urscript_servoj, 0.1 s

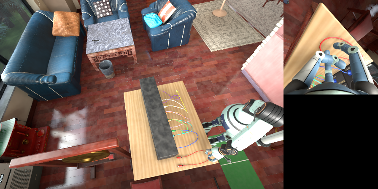R joints -44 28 131 -97 12 121, 329 282 32, 32 10 -94, 89 29 34, 28, tips 0 29 102, 14 8 147, -21 -2 149. Torso joints 304. Base. Camera 785 353 1254, 5 -51 -86, -99 6 -9
servoj([-0.7682, 0.4894, 2.2905, -1.6982, 0.2171, 2.1037])
rq_move(205)
set_thumb([0.000, 0.029, 0.102])
set_index([0.014, 0.008, 0.147])
set_middle([-0.021, -0.002, 0.149])
set_torso([0.304])
set_base([0.000, 0.000, 0.0000])

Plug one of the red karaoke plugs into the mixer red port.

servoj([-0.7447, 0.4551, 2.2457, -1.3479, 0.2110, 1.7241])
rq_move(211)
set_index([0.014, 0.008, 0.146])
set_middle([-0.015, 0.007, 0.147])
